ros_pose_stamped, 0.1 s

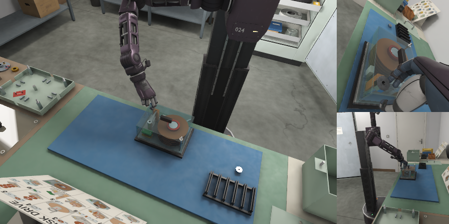R 363 -363 131, -1 0 -100, 66 75 -1, 31, tips 13 18 105, 20 62 106, 5 61 105, -9 34 55, -18 33 50. Base. Camera 995 -226 799, -67 -6 -74, -14 99 5
pose: {position: {x: 0.3627, y: -0.3635, z: 0.1306}, orientation: {x: -0.355, y: -0.935, z: 0.001, w: 0.007}}
gripper: {position: 0.0307}
thumb: {thumb_x: 0.0130, thumb_y: 0.0182, thumb_z: 0.1046}
index: {index_x: 0.0203, index_y: 0.0617, index_z: 0.1057}
middle: {middle_x: 0.0051, middle_y: 0.0613, middle_z: 0.1050}
ring: {ring_x: -0.0085, ring_y: 0.0341, ring_z: 0.0551}
little: {little_x: -0.0181, little_y: 0.0327, little_z: 0.0501}
base: {forward: 0.0000, left: 0.0000, turn_left: 0.000}

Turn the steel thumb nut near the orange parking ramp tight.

pose: {position: {x: 0.3585, y: -0.3396, z: 0.1299}, orientation: {x: -0.356, y: -0.935, z: 0.002, w: 0.006}}
gripper: {position: 0.0296}
thumb: {thumb_x: 0.0126, thumb_y: 0.0182, thumb_z: 0.1046}
index: {index_x: 0.0198, index_y: 0.0607, index_z: 0.1055}
middle: {middle_x: 0.0047, middle_y: 0.0604, middle_z: 0.1055}
ring: {ring_x: -0.0085, ring_y: 0.0340, ring_z: 0.0549}
little: {little_x: -0.0177, little_y: 0.0328, little_z: 0.0494}
base: {forward: 0.0000, left: -0.0002, turn_left: 0.000}
